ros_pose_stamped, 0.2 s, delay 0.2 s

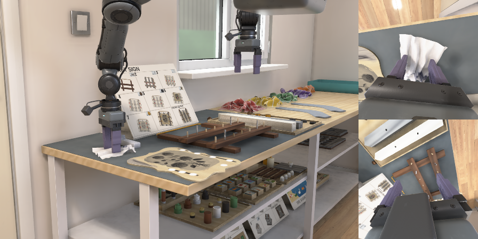R 254 -481 252, 0 0 -100, -91 42 0, 94. L 526 45 21, -1 0 -100, 88 -47 -1, 55. Base. Camera -278 1056 354, 47 -86 -19, -88 -48 0
right_pose: {position: {x: 0.2540, y: -0.4806, z: 0.2516}, orientation: {x: 0.537, y: -0.843, z: 0.000, w: 0.002}}
right_gripper: {position: 0.0936}
left_pose: {position: {x: 0.5265, y: 0.0453, z: 0.0211}, orientation: {x: -0.857, y: -0.515, z: 0.004, w: 0.002}}
left_gripper: {position: 0.0555}
base: {forward: 0.0000, left: 0.0000, turn_left: 0.000}

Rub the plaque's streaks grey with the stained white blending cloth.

right_pose: {position: {x: 0.2541, y: -0.4803, z: 0.2514}, orientation: {x: 0.537, y: -0.843, z: 0.000, w: 0.002}}
left_pose: {position: {x: 0.5262, y: 0.0456, z: 0.0127}, orientation: {x: -0.856, y: -0.517, z: 0.002, w: 0.002}}
left_gripper: {position: 0.0455}
